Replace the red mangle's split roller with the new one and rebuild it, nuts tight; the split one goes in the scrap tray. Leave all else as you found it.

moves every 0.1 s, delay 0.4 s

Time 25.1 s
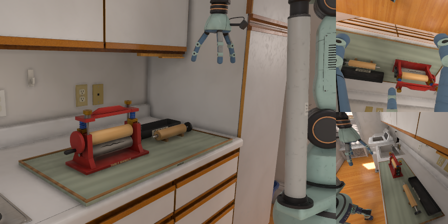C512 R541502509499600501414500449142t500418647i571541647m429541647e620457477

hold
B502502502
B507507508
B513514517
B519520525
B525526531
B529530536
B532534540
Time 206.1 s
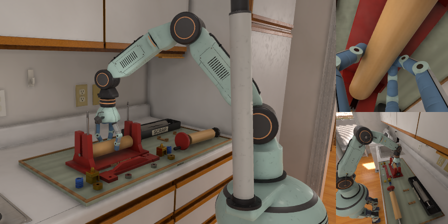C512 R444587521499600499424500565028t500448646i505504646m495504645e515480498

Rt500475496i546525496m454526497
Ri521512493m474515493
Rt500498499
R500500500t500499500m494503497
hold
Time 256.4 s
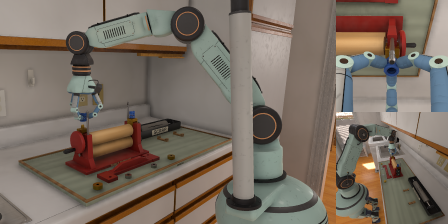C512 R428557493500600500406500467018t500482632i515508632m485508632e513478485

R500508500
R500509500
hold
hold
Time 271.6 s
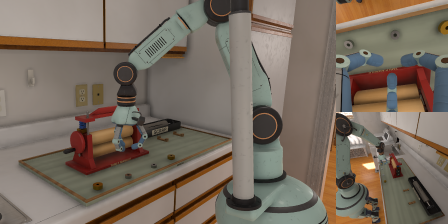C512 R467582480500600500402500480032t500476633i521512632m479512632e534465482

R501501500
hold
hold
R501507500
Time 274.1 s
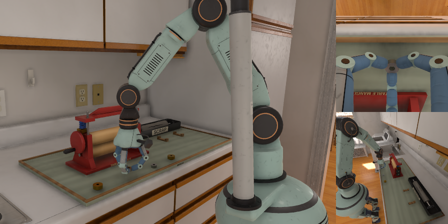C512 R469591476500600500406500467017t500484632i515508632m486508632e530467481

R480457511
R477459510
R474461510
R469464509500500500500
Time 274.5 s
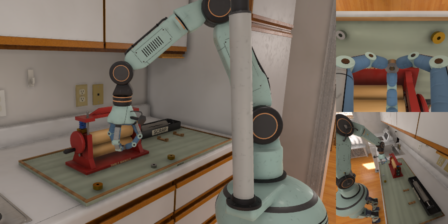C512 R462572480500600500406500467017t500484632i515508632m486508632e536464482

R465467508
R464474507
R466479506
R474486504
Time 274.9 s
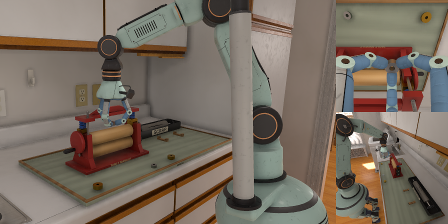C512 R451554485500600500406500467017t500484632i514508632m486508632e533466483

R483491502
R492495501
hold
hold
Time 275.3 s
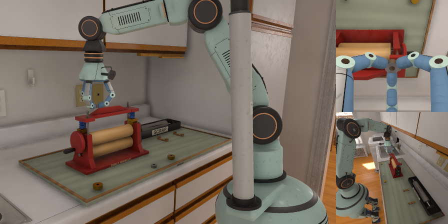C512 R438544488501600500406500467017t500484632i514508632m486508632e524470483

hold
R499507500
R499514500
R499515500
R500513500
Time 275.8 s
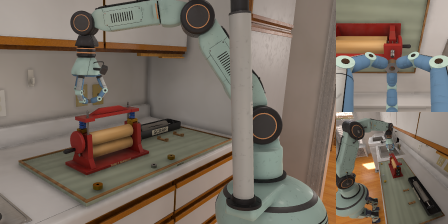C512 R434541488500600500406500467017t500484632i514508632m486508632e520473483

R500510500
R500508500
R500510500
R501512500
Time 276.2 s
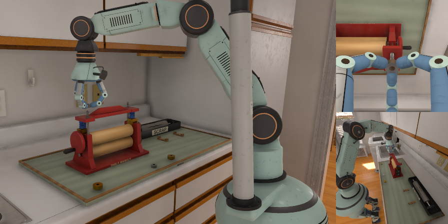C512 R433546488500600500406500467017t500484632i514508632m486508632e519473483

R500511500
R500510500
R500507500
hold
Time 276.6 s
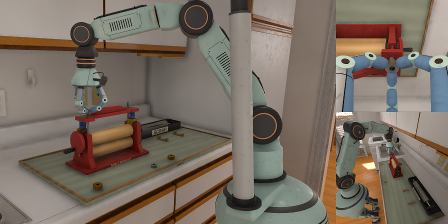C512 R434551489500600500406500467017t500484632i514508632m486508632e519474484

hold
hold
Rt500503498i495497497m505497497
Rt500501499i498499499m502499499
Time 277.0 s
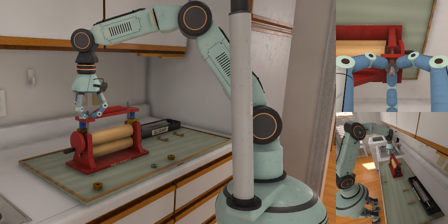C512 R434554489500600500406500467017t500484632i515508632m486508632e518474484

Rt500499500i501500500m499500500
Rt500497500i502502500m498502500
Rt500495500i504503500m496503500
Rt500493500i506504500m494504500
Ri506504501m493504501
Rt500495501m494503501
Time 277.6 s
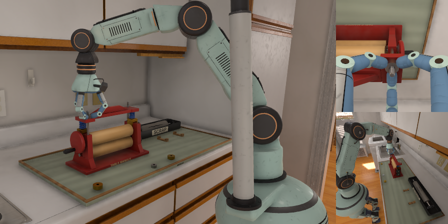C512 R434554489500600500406500467019t500483632i516508632m485508632e518474484

Rt500498501m495503501
R500494500
R500486500t500501500m498501501
R504478500t500501500i500500501m501499501
